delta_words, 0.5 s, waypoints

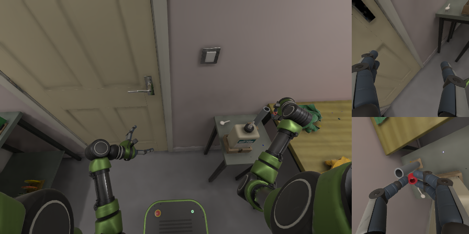R 557 658 491, 24 90 37, -20 42 -89, 9, tips 0 -12 143, 12 14 145, -12 15 146. L -176 695 345, 38 54 75, 64 43 -64, 126, tips 0 75 145, 12 -74 147, -12 -74 147. Base. Camera 929, 0 82 57, 100 0 0

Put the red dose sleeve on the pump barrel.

R left 140 up 92 near 67 tipnear 14 ccw 23 tipleft 4 close 9t500505498i500497498m500495499 L right 0 B500500500
